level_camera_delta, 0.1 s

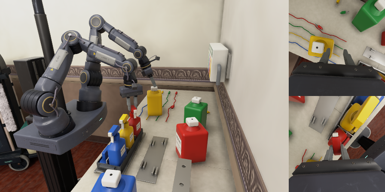R -80 389 861, 0 100 1, -93 0 -37, 23. L 50 341 1121, 37 93 3, 8 0 -100, 43. Base. Camera 593, -2 35 94, 100 4 0

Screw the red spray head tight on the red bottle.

R500500500500516500477 L500500500500500500500 B500500500
